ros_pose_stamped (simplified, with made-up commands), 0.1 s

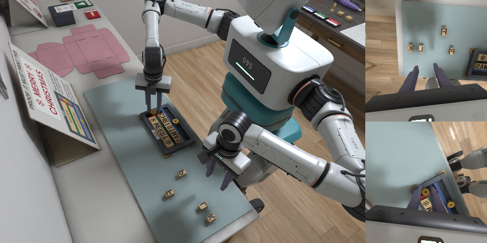R 408 -179 847, 0 0 -100, -83 56 0, 29. L 375 233 912, 0 0 -100, 27 -96 0, 51. Base. Camera 692 503 1626, -35 -56 -75, -88 47 7
right_pose: {position: {x: 0.4082, y: -0.1795, z: 0.8471}, orientation: {x: -0.470, y: 0.883, z: 0.000, w: 0.001}}
right_gripper: {position: 0.0285}
left_pose: {position: {x: 0.3751, y: 0.2326, z: 0.9116}, orientation: {x: 0.991, y: 0.134, z: -0.002, w: 0.001}}
left_gripper: {position: 0.0505}
base: {forward: 0.0000, left: 0.0000, turn_left: 0.000}

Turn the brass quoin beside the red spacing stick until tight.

right_pose: {position: {x: 0.4118, y: -0.1801, z: 0.8461}, orientation: {x: -0.647, y: 0.763, z: 0.000, w: 0.001}}
right_gripper: {position: 0.0385}
left_pose: {position: {x: 0.3754, y: 0.2327, z: 0.9113}, orientation: {x: 0.991, y: 0.134, z: -0.002, w: 0.001}}
